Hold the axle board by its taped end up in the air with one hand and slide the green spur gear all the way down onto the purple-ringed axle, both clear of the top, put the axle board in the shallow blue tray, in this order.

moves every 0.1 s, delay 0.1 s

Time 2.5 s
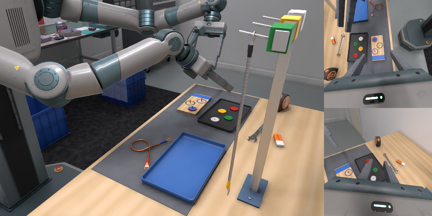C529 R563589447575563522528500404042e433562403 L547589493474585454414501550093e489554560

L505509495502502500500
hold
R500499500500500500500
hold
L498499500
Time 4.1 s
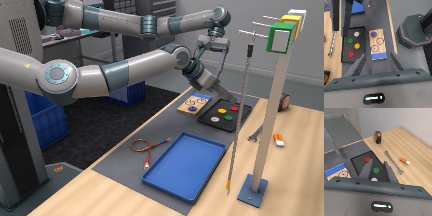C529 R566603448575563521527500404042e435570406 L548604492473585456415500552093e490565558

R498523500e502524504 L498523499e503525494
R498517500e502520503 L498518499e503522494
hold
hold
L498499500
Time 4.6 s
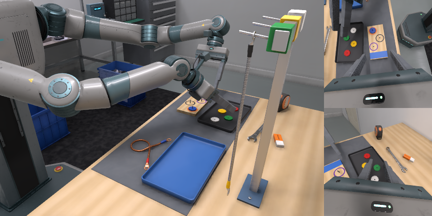C529 R566610448575563521527500404042e435577406 L548611492473585456415500552093e490572558

hold
hold
hold
hold
R500505500 L497505497
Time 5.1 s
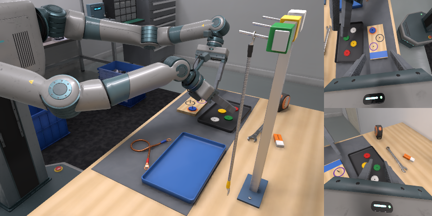C529 R566611448575563521527500404042e435577406 L548611492473585456415500552093e490572558

R501511501 L495512495501500500500
R503518501e504495511 L494520493
R503522501 L494525493
R502520499 L495524494
R500516499 L496519496
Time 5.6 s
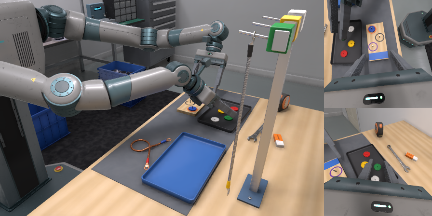C529 R568617449575563521527500404042e435577409 L547618490473586456415499552093e490576558

R498510500 L497511498
R497505500
hold
R497499500500500500460 L499500500500500499460
L499499500500500500460
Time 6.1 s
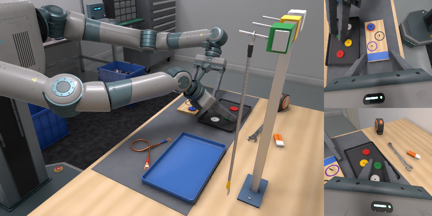C529 R568620449575563521527500404042e435578409 L547622490473586456415500552085e489577558

L499499500500500500460
L499499500500500500490
L499499500500500500490
R498499499 L499499500500500500490
hold
L498499500
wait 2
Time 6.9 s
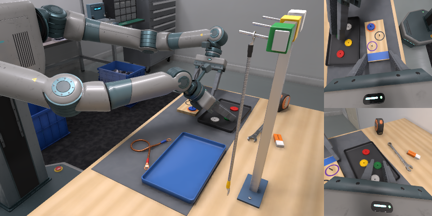C529 R568620449575563521527500404031e435578410 L547622490473586456415500552079e489577558

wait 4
R497498500
R495498500
hold
R495498500
hold
hold
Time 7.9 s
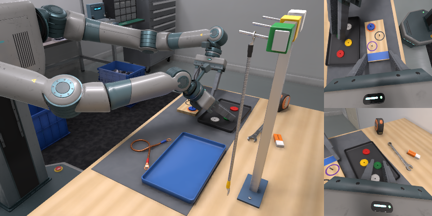C529 R567620449575563521527500404031e435578409 L547622490473586456415500552079e489577558

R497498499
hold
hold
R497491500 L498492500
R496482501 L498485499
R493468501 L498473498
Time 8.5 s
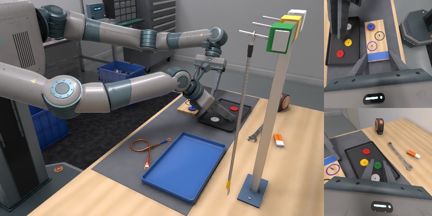C529 R567619449575563521527500404031e435578408 L547621490473586456415499552079e489577558

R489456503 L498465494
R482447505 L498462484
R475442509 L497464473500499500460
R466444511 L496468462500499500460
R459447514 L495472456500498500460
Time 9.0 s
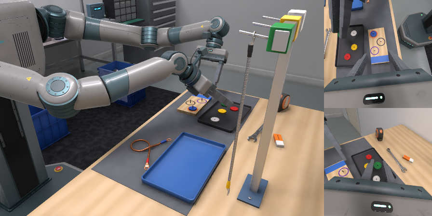C529 R562602451575563521527500404031e435573400 L546609485473586456414500552072e492572554

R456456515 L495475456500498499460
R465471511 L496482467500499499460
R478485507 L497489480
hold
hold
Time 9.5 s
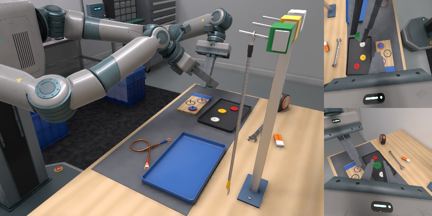C529 R550589455575563521527500404031e434572393 L545602472474586456414500551000e494569547

hold
hold
L498501506500500500540
L499504514500500500540
L501508526500501500540
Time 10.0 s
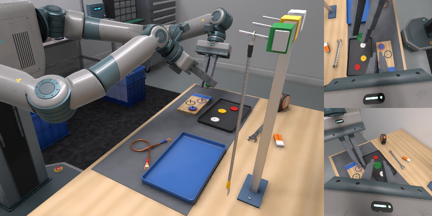C529 R550589455575563521527500404031e434572393 L545602473474586456414500551039e494570548

L502512535500501500540
L502517540500501500540
L502520539500501500515
L501520531
L500517522500501500500
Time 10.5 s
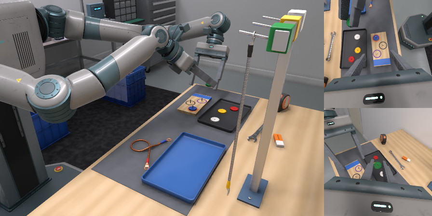C529 R550589455575563521527500404031e434572393 L547609487473586456414500552093e491572556

L499511512
hold
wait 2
R499499499
L499499500
L499500500
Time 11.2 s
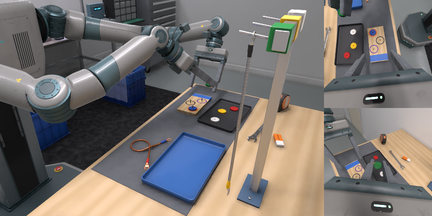C529 R550589455575563521527500404031e434572393 L547612490473586456415500552093e490573558

L499505500
L498511501
L498519501
L498523501
L498522501
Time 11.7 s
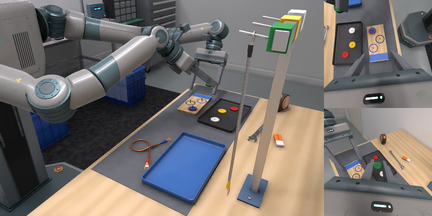C529 R550589455575563521527500404031e434572393 L547616490473586456415500552093e490575558

L498518500
L499511500
hold
hold
L499499500500500500460
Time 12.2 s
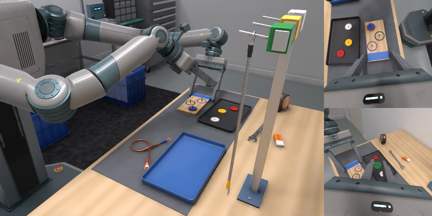C529 R550589455575563521527500404031e434572393 L547622490473586456415500552093e489577558

L498499500500500500460
L498498500500500500460
L498498500500500500490
L498498500500500500490
L499499499500500500490
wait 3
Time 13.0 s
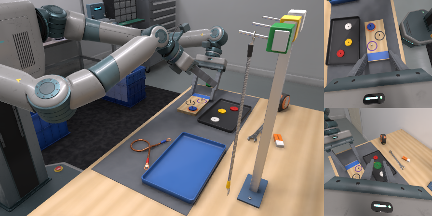C529 R550589455575563521527500404031e434572393 L547622490473586456415500552079e489577558

R498499500 L498499500
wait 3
R496497501 L498490500
R493496502 L498480499
R489493503 L498466494
R486493504 L497457486
R487497504 L496456471499499500500
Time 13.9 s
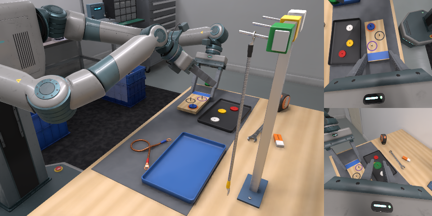C529 R548588456575563521527500404031e433572392 L547616490473586456415500552079e490574557

R490503503 L494460458
R494506502 L494466449500498500500
R496505501 L494470447500498500500
L494476455
L495481465
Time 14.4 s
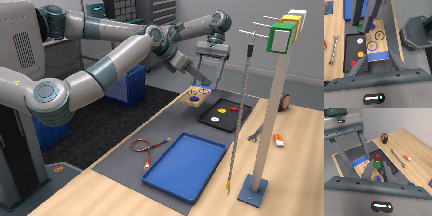C529 R545589457575563521527500404031e433574391 L545603474474586456414499551079e494569547

L496488478499499500500
hold
hold
hold
hold
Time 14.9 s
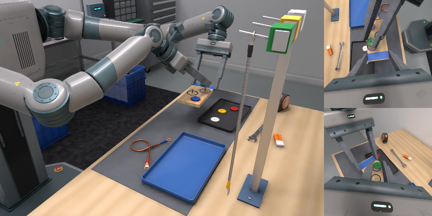C529 R545589457575563521527500404031e433574391 L545599467474586456413500550079e495568544

hold
hold
R499499499 L497498500
L497497499
hold
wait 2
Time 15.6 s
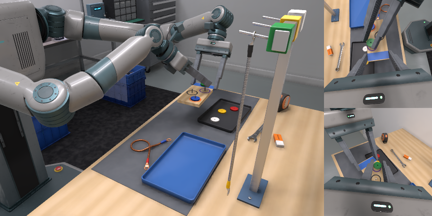C529 R545589457575563521527500404031e433574391 L544599467474586455413500550079e495568544

hold
R500501501
R500502502
R500504502
R500504501
R499504500
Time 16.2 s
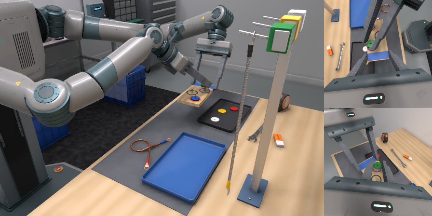C529 R546591457575563521527500404031e433575392 L544599467474586455413500550079e495568544

R499504500
hold
hold
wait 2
R498500500
hold
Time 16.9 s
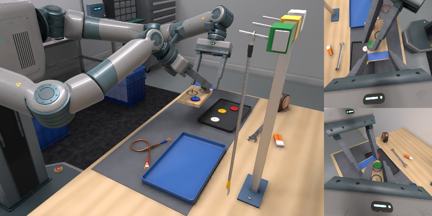C529 R546592457575563521527500404031e433575392 L544599467474586456413500549079e495568544

R498502500
R498504500
R498506500
R498507500 L498499500
R498506500
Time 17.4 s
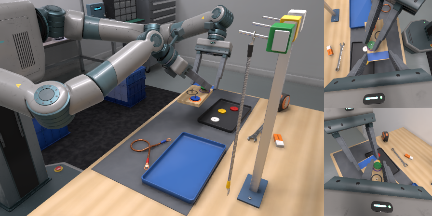C529 R546593457575563521527500404031e432576392 L544599467474586456413500550079e495568544

R498505500
L498498500
hold
hold
R499500499500500500510
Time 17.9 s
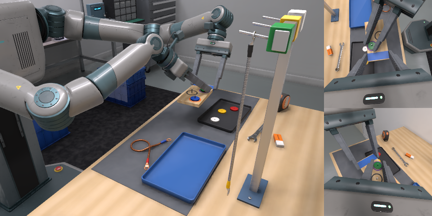C529 R546595458575563521527500404031e432577392 L544599467474586456413500550079e495568544

hold
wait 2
R498498500
R497491500
R495483498 L498498499
R485473494 L498499496
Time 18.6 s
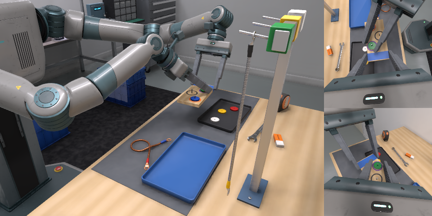C529 R546595457575563521527500404041e432577392 L544599467474586455413500550079e495568544

R474469487 L496500491
R459472479 L494501479
R448478473 L491503465
R440484468 L488505450
R437487466 L485507438
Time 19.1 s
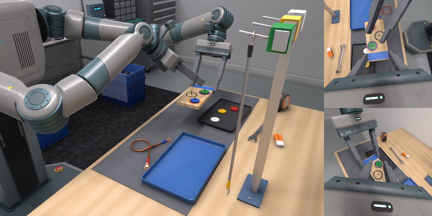C529 R534585452575563521527500404041e428576379 L543600460474586456413500550079e496569539

R438489467 L483508430
R441490470 L483508426e501506443
R451492475 L483508424
R462494481 L483508424
R475496488 L483510427
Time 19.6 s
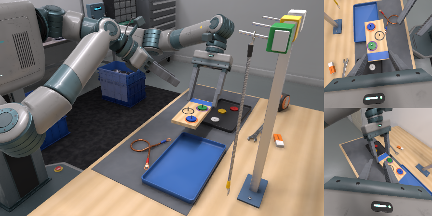C529 R512581440575562521527500404041e419579364 L537603434474586456413499550079e496570519

R485497493 L483512429
L484517435
L486520442
L489520455499499499500
R499499501 L492517467
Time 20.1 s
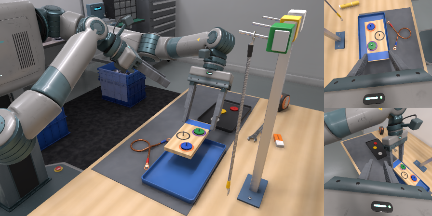C529 R508580438575563521527500404041e417579362 L531609408474586456413499550079e493570500

L495511481
L497506491
hold
hold
hold
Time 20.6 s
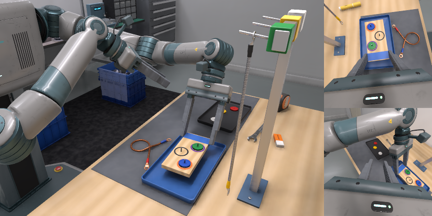C529 R508580438575563521527500404041e417579362 L529613402475586455413500549079e492571496

hold
hold
hold
R500499502 L499498502
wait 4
L499507499499501501500
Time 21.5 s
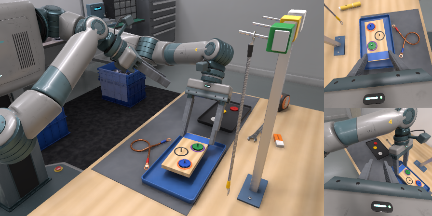C529 R508580438575563521527500404041e417579362 L529613402475586455413500549079e492571496

L498514496
L498520496
R499500501 L498521497
L499515499
L499509500500500500512
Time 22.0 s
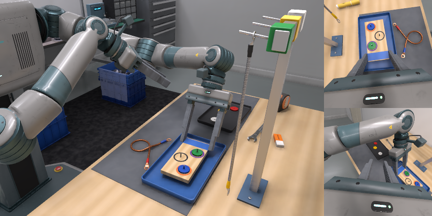C529 R508580438575563521527500404041e417579362 L529620400474585455413499550079e491574495

hold
hold
hold
hold
L498492502
L498483503
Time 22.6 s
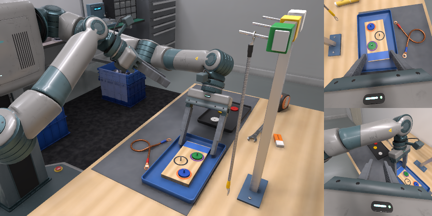C529 R508581438575563521527500404041e417579362 L529621400474585455413500550091e490574494

L499469508
L500459515
L501455523
L501458530
L501465528e506490517
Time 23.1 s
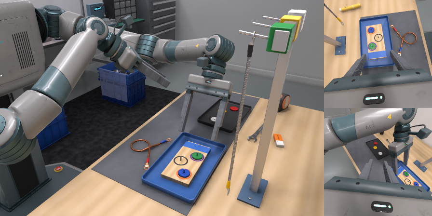C529 R508581438575563521527500404041e417579362 L530608406474585455413500550091e493569500

L500474524e504494513
L499484515
hold
hold
hold
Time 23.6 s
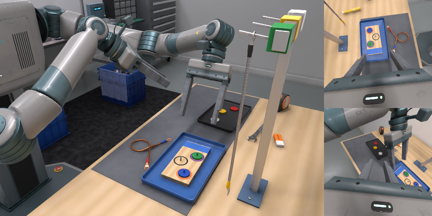C529 R508581438575563521527500404041e417579362 L530601412474585455413499550091e494568504

hold
hold
hold
hold
hold
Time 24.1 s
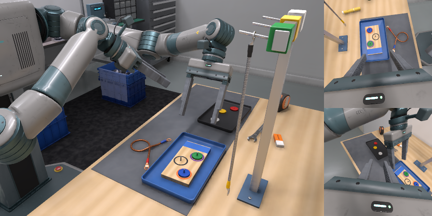C529 R508581438575563521527500404041e417579362 L530601412473585455413499550091e494568504

hold
hold
